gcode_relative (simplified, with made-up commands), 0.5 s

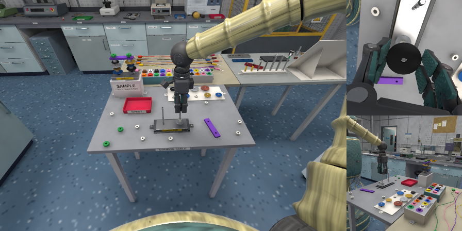R 654 -210 143, 1 0 -100, 97 -23 1, 54. Camera 129 -23 595, 70 -20 -68, -28 -96 0

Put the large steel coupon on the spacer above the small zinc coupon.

G91 G1 X-0.1 Y0.2 Z-6.6 A0.0 B0.0 C0.0 S44.0
